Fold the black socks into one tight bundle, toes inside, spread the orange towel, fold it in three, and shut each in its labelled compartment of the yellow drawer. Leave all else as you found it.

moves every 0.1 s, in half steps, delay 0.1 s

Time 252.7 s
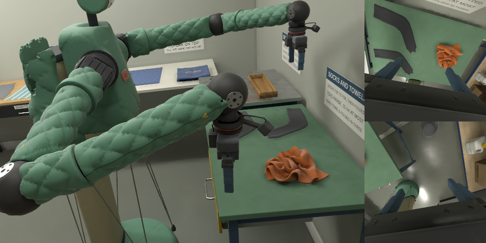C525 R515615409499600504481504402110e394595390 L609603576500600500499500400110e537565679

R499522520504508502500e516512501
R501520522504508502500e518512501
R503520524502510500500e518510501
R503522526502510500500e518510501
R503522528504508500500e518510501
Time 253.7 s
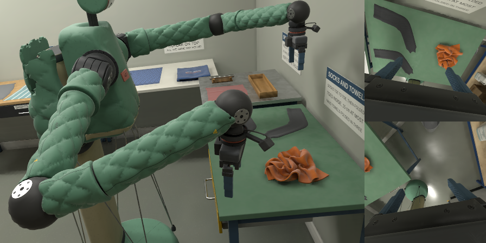C525 R518628421497599511466509406110e399608393 L609603575500600500499500400110e537565679

R510518540502508502500e532514503
R512518543502508500500e532510503
R514518545504506500500e532508501
R514516547504506500500e536510503
R516516549502506502500e540512504
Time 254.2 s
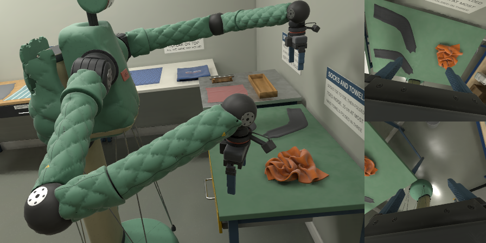C525 R522634431496599513460511409110e405614394 L609603576500600500499500400110e537565679

R516514551502506500500e542512506
R516512553502506500500e542514506
R516510553502504500500e544516508
R518508553502504500500e548516510
R518506555502504500500
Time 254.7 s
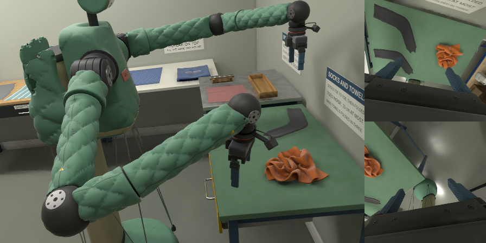C525 R527639444496599515455511411110e413618396 L609603576500600500499500400110e537565679

R518506555502504500500
R516504555500504500500e553520514
R516502555500504500500e552516512
R516498555500504500500e550514512
R516498555e553518516
